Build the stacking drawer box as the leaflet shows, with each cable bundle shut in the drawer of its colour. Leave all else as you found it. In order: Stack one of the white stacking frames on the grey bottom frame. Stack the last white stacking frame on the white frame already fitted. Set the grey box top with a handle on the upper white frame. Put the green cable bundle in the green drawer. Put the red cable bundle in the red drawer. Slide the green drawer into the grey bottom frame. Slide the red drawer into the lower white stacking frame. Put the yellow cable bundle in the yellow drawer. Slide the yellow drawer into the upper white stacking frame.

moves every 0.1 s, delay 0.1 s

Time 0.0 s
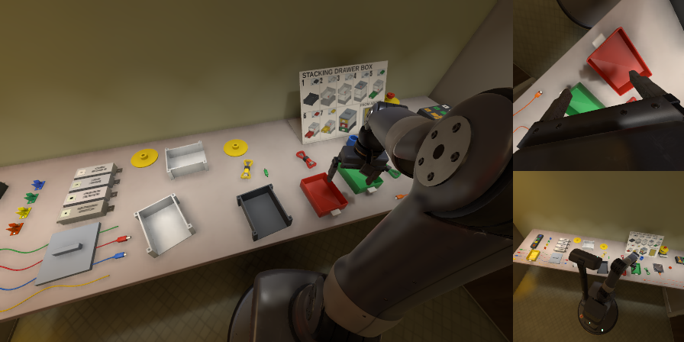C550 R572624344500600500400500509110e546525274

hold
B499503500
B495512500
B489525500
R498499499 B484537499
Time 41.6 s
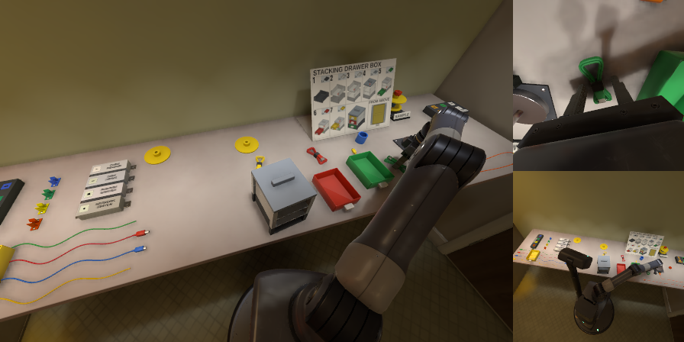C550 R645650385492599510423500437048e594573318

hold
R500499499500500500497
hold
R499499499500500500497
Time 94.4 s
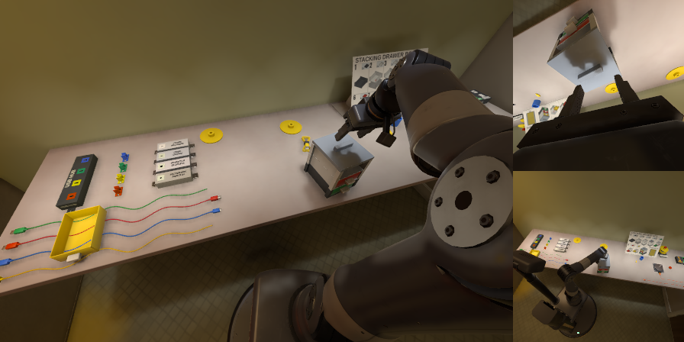C550 R565594365494593537401500483060e541524262

R487511552492509500500
R490513551493509500500
R492515551494508500500
R494518550494507500500
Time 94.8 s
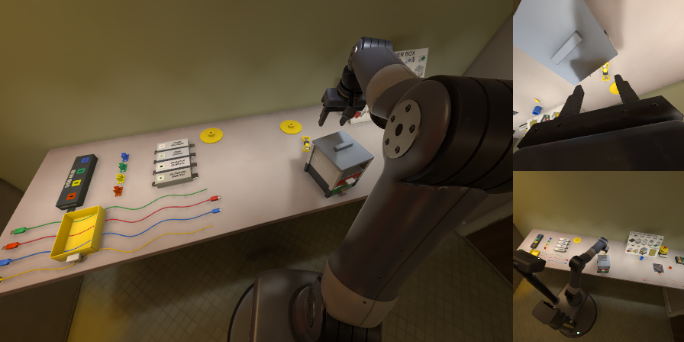C550 R560599387499597526400500497060e546529287

R495521549494506500500
R495526547495506500500
R496530543496506500500
R498537535497504500500
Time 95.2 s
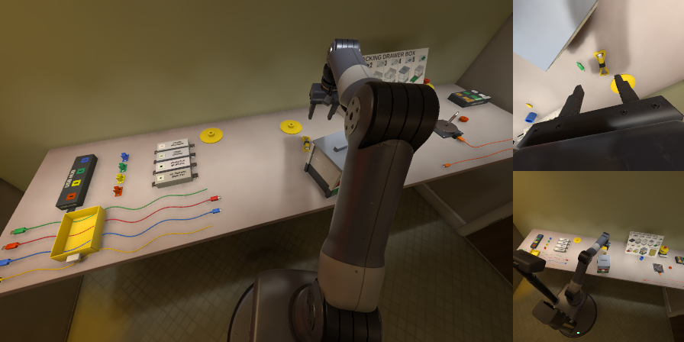C550 R558609408501599517400500506060e547542312

R499544526498503500500
R500543514
R500538505
R500525500
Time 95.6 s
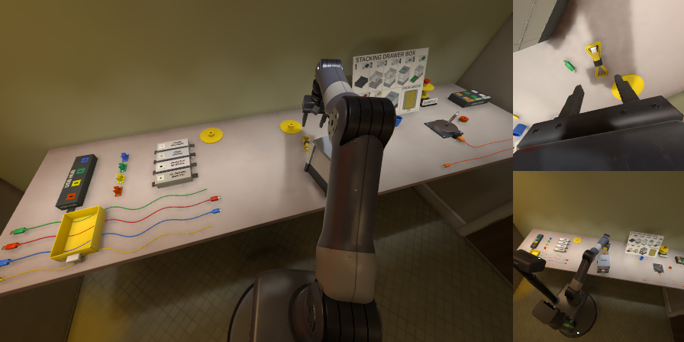C550 R557627418502599513401501510060e548555327

R500513499
R500505499
hold
hold
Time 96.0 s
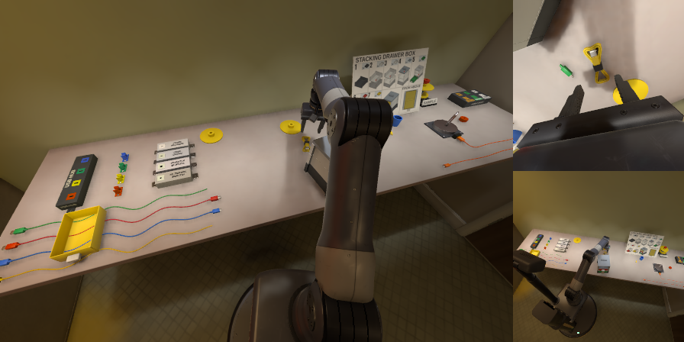C550 R557633418502599514401500510060e548557328

hold
hold
hold
R501498499
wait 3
R499508498500500501497
R499517497
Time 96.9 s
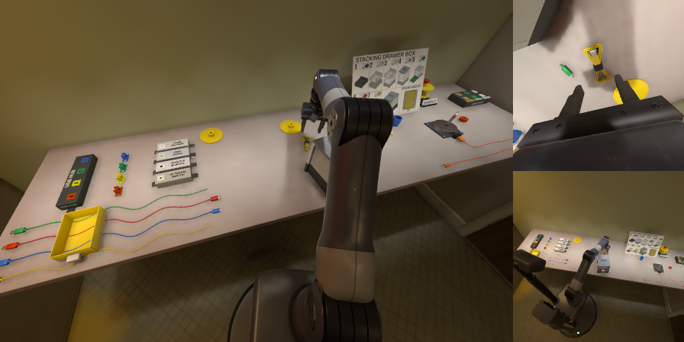C550 R557633418502599514401500510060e548557328

R499522497
R499523497500500500497
R499522498
R500520499500500500497
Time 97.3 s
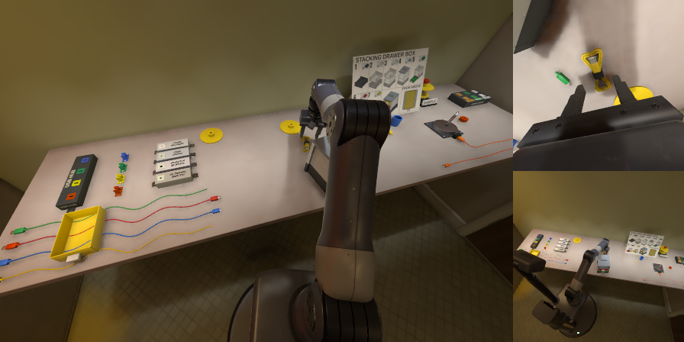C550 R557642417501599514401500510054e548558329

R500517499
R500514499500500500497
R500508499
hold
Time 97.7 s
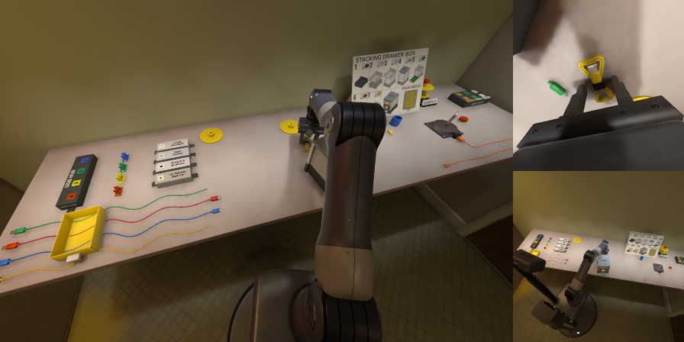C550 R557650417501599513401500510048e548561331

hold
R501499499500500500497
hold
R500499499500500500497
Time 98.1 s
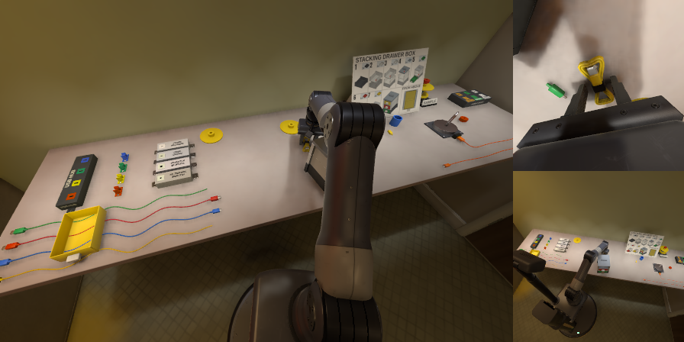C550 R557651417501599513401500510045e548561331

hold
R500499499500500500497
hold
R501499499500500500497
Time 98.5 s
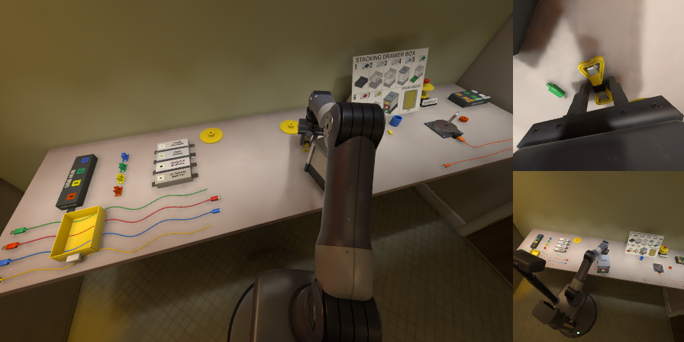C550 R557651417501599513401500510039e548561331

hold
R500499500501500500497
hold
R500499499500500500497
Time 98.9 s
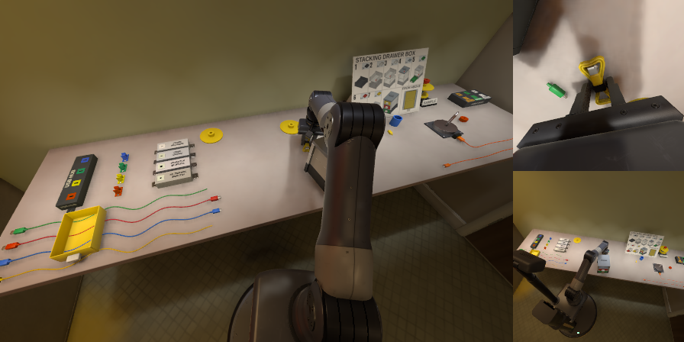C550 R557651417501599514401500510033e548561331

hold
R500499499500500500497
hold
R500499499500500500497
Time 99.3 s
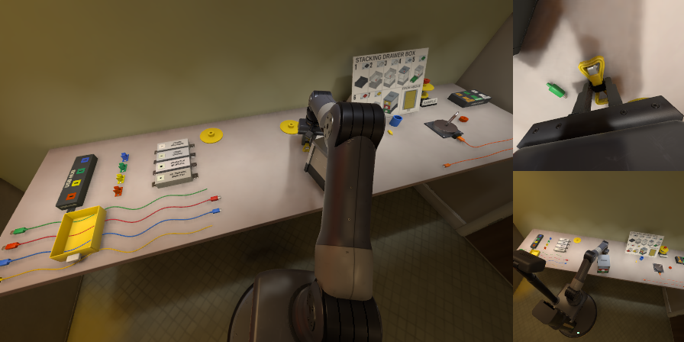C550 R557651417501599513401500510027e548561331

hold
R501499499500500501497
hold
R500500499500500500497
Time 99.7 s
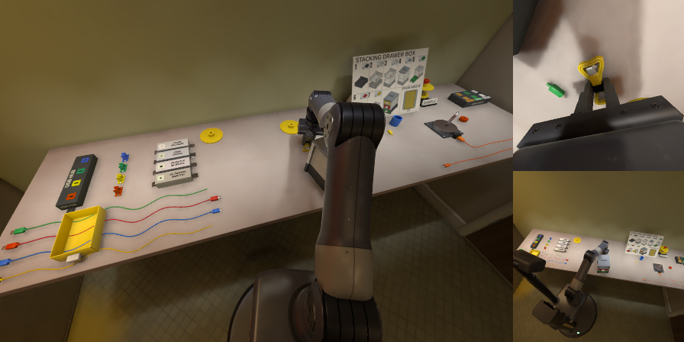C550 R557650417501599513401499510021e548561331

hold
R500499499500500500497
hold
R501499500500500500497
